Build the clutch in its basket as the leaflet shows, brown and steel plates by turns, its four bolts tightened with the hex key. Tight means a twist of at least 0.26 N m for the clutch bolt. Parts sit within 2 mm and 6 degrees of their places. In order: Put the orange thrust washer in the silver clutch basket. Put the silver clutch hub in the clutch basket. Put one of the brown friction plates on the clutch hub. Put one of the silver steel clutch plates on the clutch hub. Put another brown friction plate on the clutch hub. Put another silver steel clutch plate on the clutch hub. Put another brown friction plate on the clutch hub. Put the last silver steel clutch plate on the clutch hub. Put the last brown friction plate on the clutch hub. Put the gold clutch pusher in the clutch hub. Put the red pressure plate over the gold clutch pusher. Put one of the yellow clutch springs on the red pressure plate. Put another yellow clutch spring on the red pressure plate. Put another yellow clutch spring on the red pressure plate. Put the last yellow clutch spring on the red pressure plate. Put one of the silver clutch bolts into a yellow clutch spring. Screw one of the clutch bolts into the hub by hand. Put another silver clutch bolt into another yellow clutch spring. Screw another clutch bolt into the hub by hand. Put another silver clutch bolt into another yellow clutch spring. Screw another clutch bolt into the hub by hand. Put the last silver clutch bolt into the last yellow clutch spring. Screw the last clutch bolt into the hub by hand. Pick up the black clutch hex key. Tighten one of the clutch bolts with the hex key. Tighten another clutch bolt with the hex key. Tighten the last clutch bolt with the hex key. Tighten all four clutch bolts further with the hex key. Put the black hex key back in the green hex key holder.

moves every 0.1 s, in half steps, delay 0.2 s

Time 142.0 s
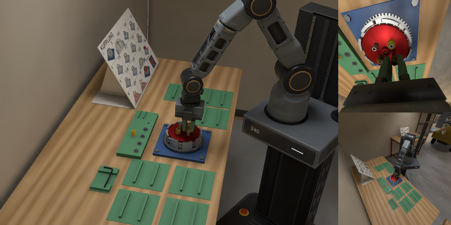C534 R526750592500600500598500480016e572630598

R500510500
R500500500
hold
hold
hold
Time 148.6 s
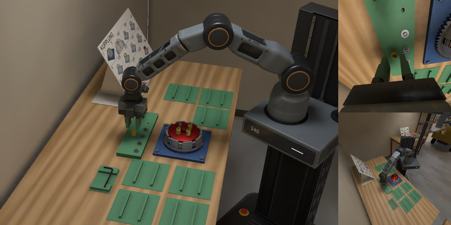C534 R475758604501600500598499479026e545660604

hold
hold
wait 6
R500514500
R499528497
R499530497
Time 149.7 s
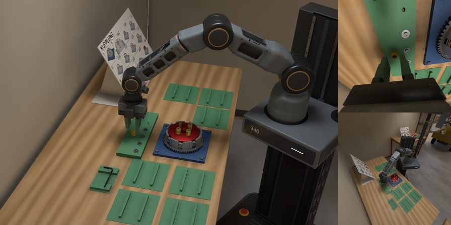C534 R475759604500600500598500479026e544660603

R500524500
R502514501
R500506500
hold
R500500500499500502487
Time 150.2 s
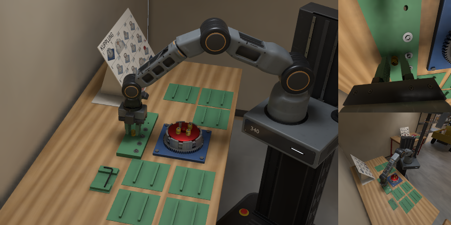C534 R475764603501600500598499479026e543664603

R500498500
hold
hold
hold
hold
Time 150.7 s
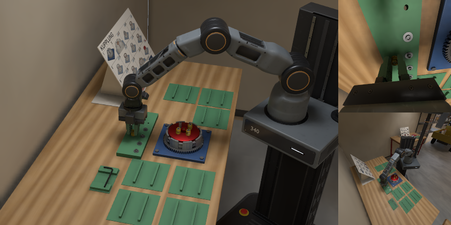C534 R475764603500600499598500479016e543663603

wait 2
R500480500
R506458500
R534444500
R564440500
R586446497
R601458498501498498500
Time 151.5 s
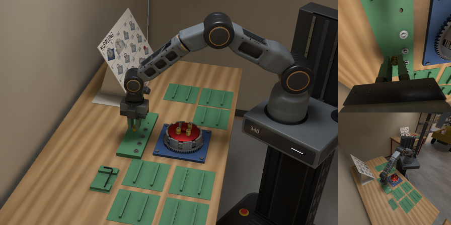C534 R480755603500600500598500479016e550652603

R605464498
R604464500
R601466498
R592474499
R562498499
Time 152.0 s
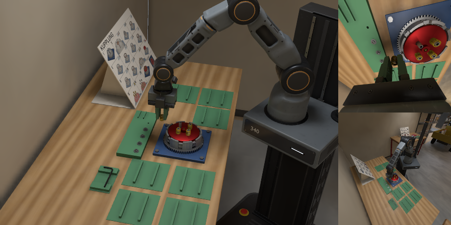C534 R507744603499600500598500480016e569632603

R530520500
R509520499
R503508499
hold
hold
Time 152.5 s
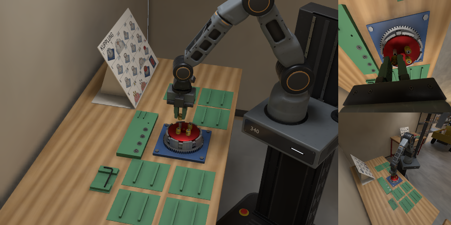C534 R518744603500600500598500480016e573629603

hold
hold
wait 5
R500502500
R500506500
R500510500
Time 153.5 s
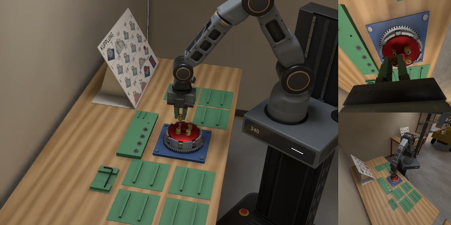C534 R518745603500600500598500479016e572629603

R499510502
R499510502
R500510500
R500510500
R502510501
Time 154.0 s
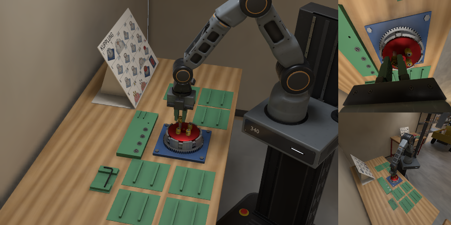C534 R518747603500600500598500479016e570631603

R500510500
R500510500
R500508500
R500508500
R500510500
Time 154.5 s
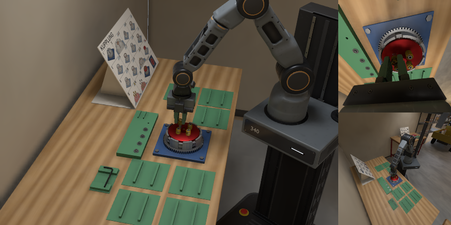C534 R518750603500600500598500480016e569632603

R500512500
R500510500
R500508500
R500508500
hold
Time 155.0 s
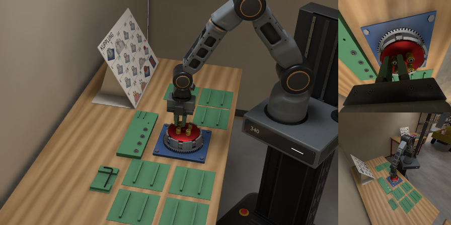C534 R518753603500600500598500479016e567633603

hold
hold
R500500500500500500508
hold
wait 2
R500496500
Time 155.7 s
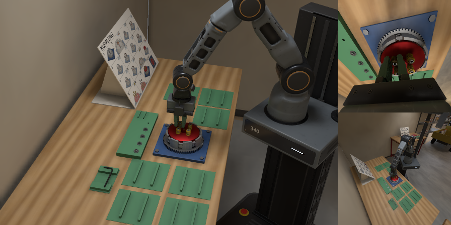C534 R518753603500600500598500480021e566634603

R500478500
R497462497500496500500
R481460489500474500500
R463468480500448500497
R447490470500428500500
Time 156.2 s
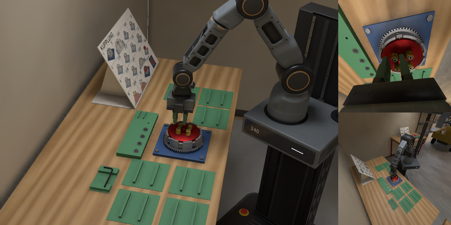C534 R518748602500600500599500483024e570631603

R441512464500416500500
R437522462498410499500
R435522463497408501500
R435520463499410502500
R437520462499410502500
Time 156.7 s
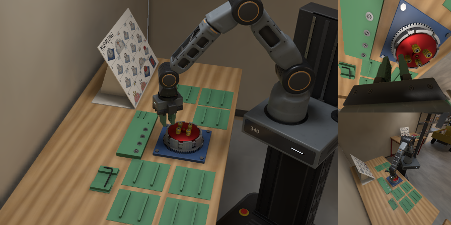C534 R504748595501600500588499547021e563637599

R437520462497408501500
R437522462498410499500
R440526465500412500500
R449530471499420502500
R468534482499452502500
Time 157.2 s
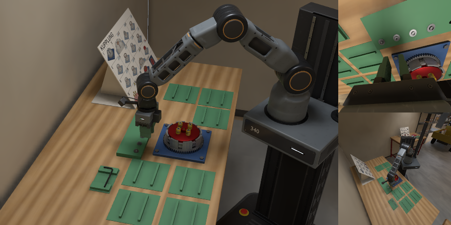C534 R487753584501600500522500598021e552650594

R486534493499484502500
R495522496
hold
hold
hold
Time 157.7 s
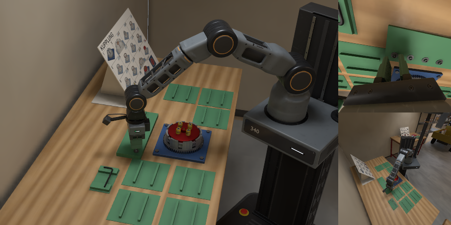C534 R479761580500600500483500599021e546660591

hold
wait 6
R502512501
R502524501
R500526500
R500520500
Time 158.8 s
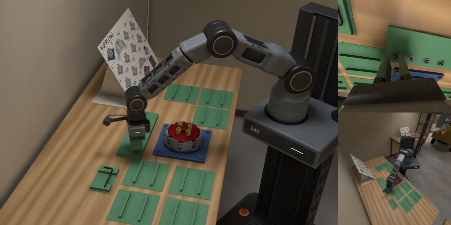C534 R479764580500600500484500599021e545661591

R500512500
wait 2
R500498500500500500487
hold
R500500500
hold
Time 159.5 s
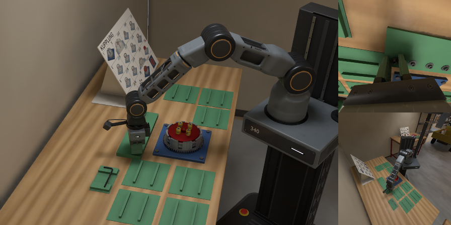C534 R479767580500600500484500599021e544663591

hold
hold
hold
R500500500500500500497
hold
hold
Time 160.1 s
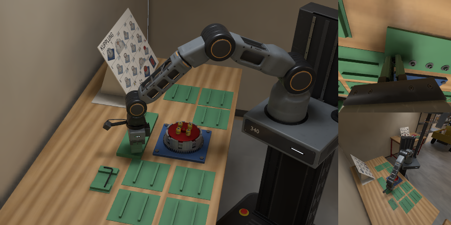C534 R479767580500600500484500599009e544663591

R504480501
R509460503500492500500
R521452508500460500500
R532456512500424500500
R541464517498402499500
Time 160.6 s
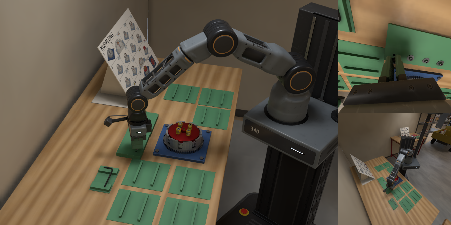C534 R482760581500600500471500596009e547657592

R548468520499394497500
R551470518500390500500
R551470518500388500500
R551470518500388500500
R551470518500388500500
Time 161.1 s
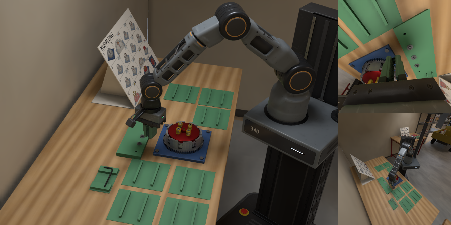C534 R494751585500600500404500528009e556644595

R551470518500390500500
R550470520501390498500
R550472520499388497500
R549474518498390499500
R545482516500398500500
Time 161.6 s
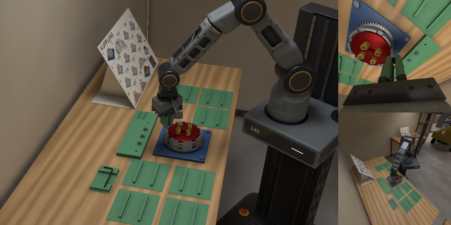C534 R507743590500600500421500438009e566635597

R538494514500412500500
R523516508501448498500
R509530503501482498500
R502524501
hold
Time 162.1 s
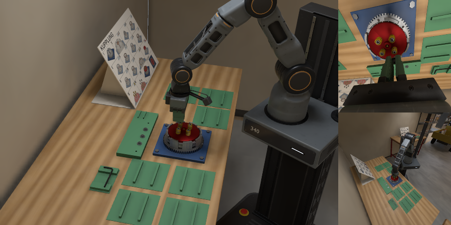C534 R516744594500600500484500401009e572630599

hold
hold
hold
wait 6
R500508500
R500514500
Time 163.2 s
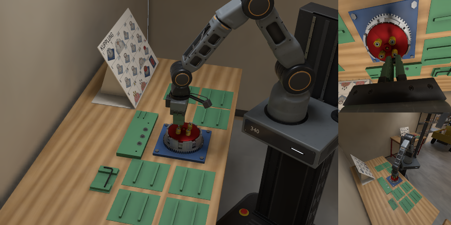C534 R517745594500600500483500401009e571630599

R500512500
hold
R500500500499500502500
hold
hold
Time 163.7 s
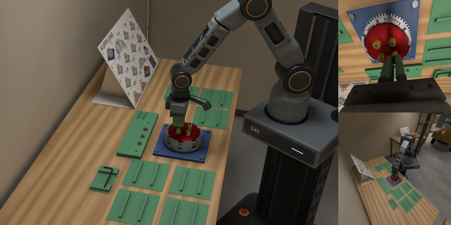C534 R517747594500600500483500401008e570631599

hold
R500504500
R500508500
R500510500
R500510500
R501510498
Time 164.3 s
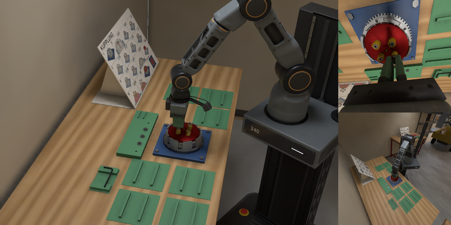C534 R516748594500600500483500401008e569632599

R500510500
R500506500
R500500500
hold
hold
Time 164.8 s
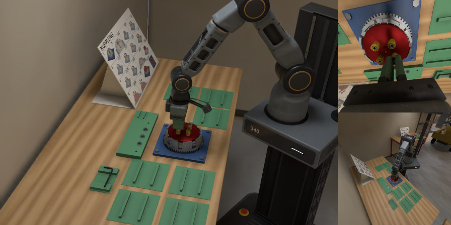C534 R517750594500600500483500401008e568633599

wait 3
R500500500500534500500
R500500500500568500500
R500500500500588500500
R500500500500600500500
R500500500501606498500
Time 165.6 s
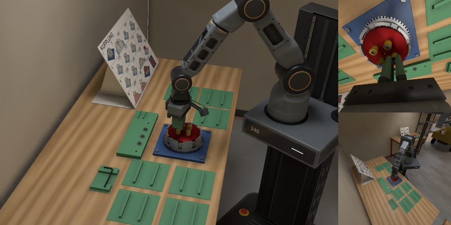C534 R516750594500600500444500417008e568633599

R500500500501606498500
R500500500500606500500
R500500500502606501500
R498500499503606499500
R498500499501604498500
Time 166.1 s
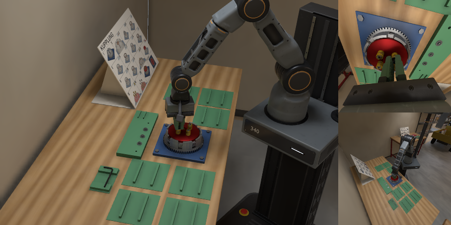C534 R517750594500600499400500493008e568633599

R498500499500606500500
R500500500502606501500
R500500500502606501500
R500500500500606500500
R498500499500606500500
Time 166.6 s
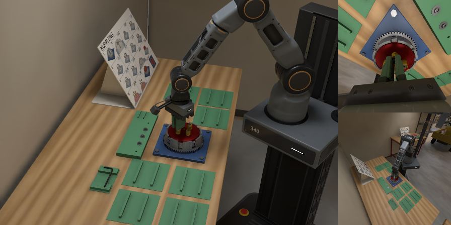C534 R517750594500600500449500586008e568633599

R498500499500606500500
R498500499500606500500
R500500500500606500500
R500500500502606501500
R500500500502606501500
